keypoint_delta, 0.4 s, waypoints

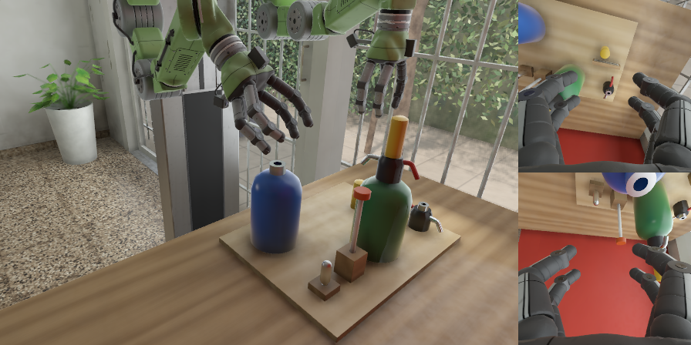R 49 205 565, 59 68 -43, 59 0 81, 70, tips 18 -43 147, 18 43 146, -18 43 146, -18 -43 147. L 259 206 753, 0 100 0, 64 0 77, 69, tips 18 43 147, 18 -42 147, -18 -42 147, -18 42 147. Base. Camera 478, 1 44 90, 100 -2 0

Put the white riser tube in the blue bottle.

R504505502503500503497499496t500500500i500500500m500500500r500500500 L503506497497500496503500503t500496500i500504500m500504500r500496500 B500500500
